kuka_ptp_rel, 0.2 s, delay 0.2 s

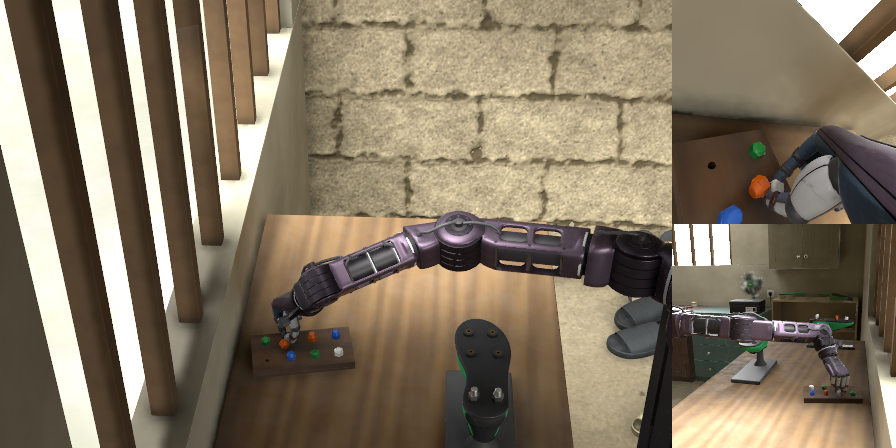R joints 95 78 -107 45 62 -76 84, 335 -726 33, 0 0 -100, -36 -93 0, 4, tips 12 26 104, 14 49 105, 6 37 54, -8 34 49, -18 33 44. Torso joints 531. Base. Camera 1629 211 1451, -68 -43 -59, -52 85 -3

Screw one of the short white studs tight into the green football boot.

PTP_REL {A1 2.03, A2 0.37, A3 0.88, A4 0.83, A5 -1.66, A6 -2.12, A7 -0.84}
GRIP(0.0)
